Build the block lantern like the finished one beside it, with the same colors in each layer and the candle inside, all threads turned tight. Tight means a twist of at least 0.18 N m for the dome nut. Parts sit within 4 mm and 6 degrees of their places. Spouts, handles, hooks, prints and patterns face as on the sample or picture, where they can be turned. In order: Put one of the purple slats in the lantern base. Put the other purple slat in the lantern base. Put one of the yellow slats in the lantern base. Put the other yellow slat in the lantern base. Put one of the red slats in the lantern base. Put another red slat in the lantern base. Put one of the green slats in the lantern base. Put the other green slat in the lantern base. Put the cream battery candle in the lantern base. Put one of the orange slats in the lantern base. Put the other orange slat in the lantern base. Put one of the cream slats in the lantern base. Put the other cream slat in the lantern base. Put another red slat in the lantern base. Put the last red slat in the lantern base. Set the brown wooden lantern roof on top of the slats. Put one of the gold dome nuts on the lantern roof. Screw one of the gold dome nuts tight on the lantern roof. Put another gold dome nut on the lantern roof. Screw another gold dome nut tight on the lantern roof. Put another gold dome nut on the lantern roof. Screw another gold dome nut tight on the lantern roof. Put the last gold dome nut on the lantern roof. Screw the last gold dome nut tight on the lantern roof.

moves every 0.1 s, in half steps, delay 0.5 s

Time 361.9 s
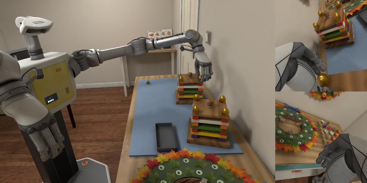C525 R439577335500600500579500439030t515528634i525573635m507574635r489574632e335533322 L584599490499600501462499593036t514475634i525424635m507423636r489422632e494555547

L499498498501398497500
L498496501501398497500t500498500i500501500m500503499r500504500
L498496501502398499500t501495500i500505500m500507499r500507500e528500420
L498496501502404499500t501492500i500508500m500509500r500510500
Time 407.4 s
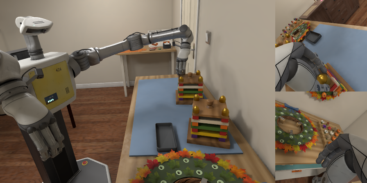C525 R439576335500600500579500439030t515528634i525573635m507574635r489574632e335533322 L561599521500600500540500592025t515471634i525429635m507430635r489434632e490551557

L496496501500448500500
L498498501499420498500
L498496501499404498500
L496496501499400498500
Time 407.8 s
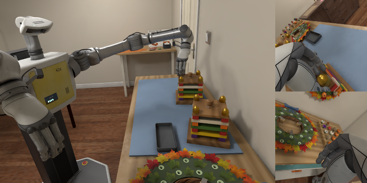C525 R439577335500600500579500439030t515528634i525573635m507574635r489574632e335533322 L561599521500600500537500593037t514476634i525423635m507424635r489423632e489550558

L497496499499402498500
L497498499499406498500
L497498499499408496500
L497496497499410496500e478486516
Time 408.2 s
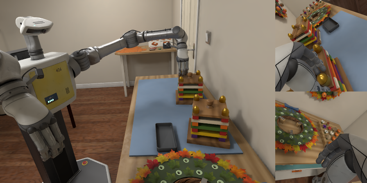C525 R439576335500600500579500439030t515528634i525573635m507574635r489574632e336533322 L561599521500600501495499600037t514476634i525424636m507423636r489423632e482547568

L497496497499408496500
L499496496499404498500
L499498498499400498500
L500498500501400497500
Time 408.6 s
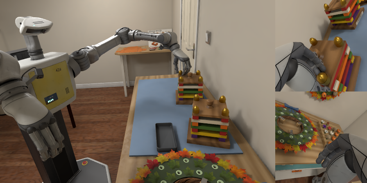C525 R439576335500600500579500439030t515528634i525573635m507574635r489574632e336533322 L561599521499600501424498565036t514476634i525424636m507423636r489423632e468541583

L500498500501400497500t501496500i500504500m500504500r500504500
L500496500502400499500t501492500i500508500m500507500r500507500e557502435
L498496501502406499500m500510500
L497494499504426499500t501495500i500507500m500506500r500506500
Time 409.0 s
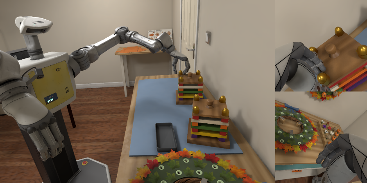C525 R438576335500600500579500439030t515528634i525573635m507574635r489574632e336532322 L561599521499600499400499500036t514476634i525424636m507423636r489423632e469541582

L498496501504450501500t500499499i500502499m500501499r500506500
L498498501503476501500t500494498i500504498m500501498r500506500
L498498501501500502500t501487496i499507497m500503498
L496496501500528500500t501490497i499506498m500502499
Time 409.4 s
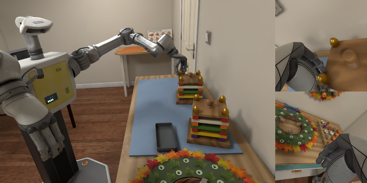C525 R439577335500600500579500439030t515528634i525573635m507574635r489574632e336533322 L561599521500600498425499434024t515470635i525430636m507430636r489429632e479542571

L496496501502554499500t501490498m500502500
L498496501500582500500t501489497i499507498m500503499
L498496501500602500500t501487497i499508498m500504499
L496498501497608499500t501486496i499508498e445490558
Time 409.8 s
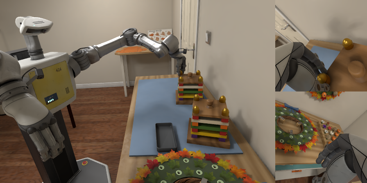C525 R439577335500600500579500439030t515528634i525573635m507574635r489574632e336533322 L561599521500600500441500419021t515468634i525432635m507431635r489435632e483543566

L498496501497608499500t501485495i499509497m500505498
L498496501497604499500t501486495
L498496501497598499500t501486496
L498496501497594499500t501486496
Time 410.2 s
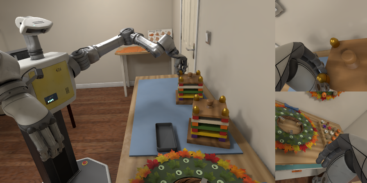C525 R438576335500600500579500439030t515528634i525573635m507574635r489574632e335533322 L561599521499600500411499454019t516467634i525433635m507431635r489436632e477542573

L498496501500592500500t501486496i498508498
L500496500500592500500t500486496
L500496500498596501500t500486496
L498496501498602501500t500486496i499509497
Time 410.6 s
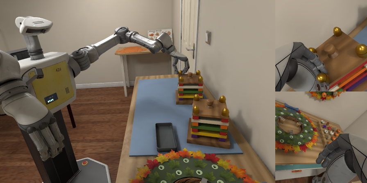C525 R439576335500600500579500439030t515528634i525573635m507574635r489574632e336533322 L561599521499600501408499539018t516467633i525433635m507432635r489436632e466540584

L497496499498606501500t500486496
L497496499498600501500t500486496
L497496497498586501500t500486496
L495496498501564502500t500493498i499504499m500502499
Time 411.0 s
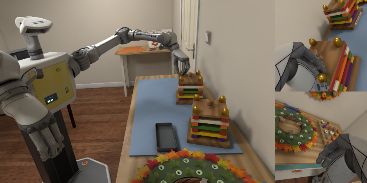C525 R438576335500600500579500439030t515528634i525573635m507574635r489574632e336533322 L561599521500600501445499584019t516467634i525433635m507432635r489436632e469541582

L495496498501538502500t500501500i499500500m500501500
L495496498501518502500i500499500m500499500r500499500
L496496499
Lt500500499i500499500m500499500r500498500
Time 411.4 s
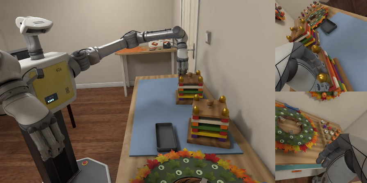C525 R439576335500600500579500439030t515528634i525573635m507574635r489574632e336533322 L561599521501600499522500597019t516467634i525433635m507431635r489436632e485550564

Li500498500m500498500r500498500
Lt499504500i500495500m500495500r500495500
Lt499506500i500493500m500494500r500491500
Lt499506500i500494500r500490500
